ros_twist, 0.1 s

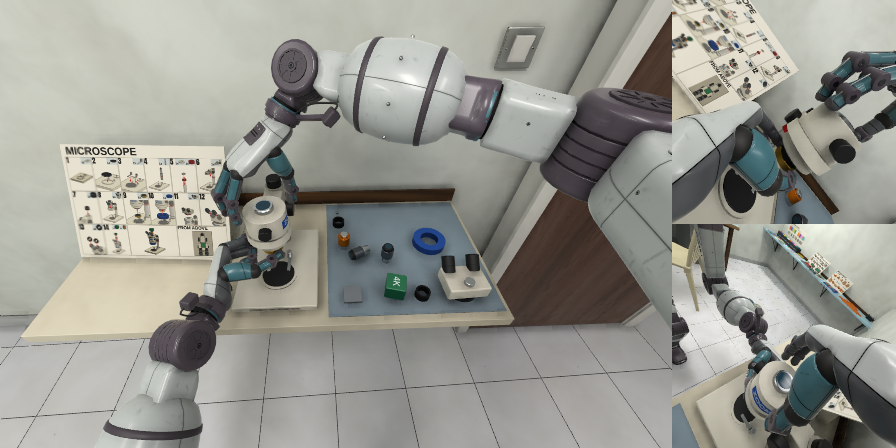R 690 118 987, 1 0 -100, -45 89 0, 98, tips 21 -1 153, 34 117 154, 9 118 154. L 688 124 864, 52 -85 -5, -85 -52 -1, 25, tips 21 -26 153, 23 -87 155, 9 -56 79. Base. Head -3 43. Camera 232 -4 1352, 73 -4 -68, -5 -100 0

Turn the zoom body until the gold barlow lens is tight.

right_twist: {linear: {x: -0.002, y: -0.001, z: -0.019}, angular: {x: 0.02, y: 0.01, z: 0.52}}
right_gripper: {position: 0.098}
right_thumb: {thumb_x: 0.000, thumb_y: 0.000, thumb_z: 0.000}
right_index: {index_x: 0.000, index_y: 0.000, index_z: 0.000}
right_middle: {middle_x: 0.000, middle_y: 0.000, middle_z: 0.000}
left_twist: {linear: {x: 0.000, y: 0.000, z: 0.000}, angular: {x: 0.00, y: 0.00, z: 0.00}}
left_gripper: {position: 0.010}
left_thumb: {thumb_x: 0.000, thumb_y: 0.000, thumb_z: 0.000}
left_index: {index_x: 0.000, index_y: 0.000, index_z: 0.000}
left_middle: {middle_x: 0.000, middle_y: 0.000, middle_z: 0.000}
cmd_vel: {linear: {x: 0.000, y: 0.000}, angular: {z: 0.00}}
head: {pan: 0.00, tilt: 0.00}
